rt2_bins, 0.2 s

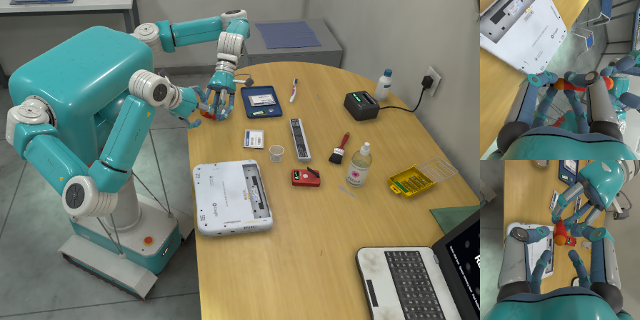R 461 -31 1029, 18 70 -69, 97 -2 23, 45, tips 0 -30 123, 30 0 123, 0 29 123, -29 0 123. L 474 34 973, 15 -71 -69, 58 -50 64, 19, tips 0 18 123, 14 0 123, 0 -14 123, -18 0 123. Base. Camera 921 -764 1674, -30 65 -69, 90 44 3

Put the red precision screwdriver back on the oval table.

0 127 103 127 118 119 121 123 128 118 128 138 128 129 128 138 129 118 128 129 130 131 127 132 122 121 248 128 128 128 128 128 128 128 128 128 128 128 128 128 128 128
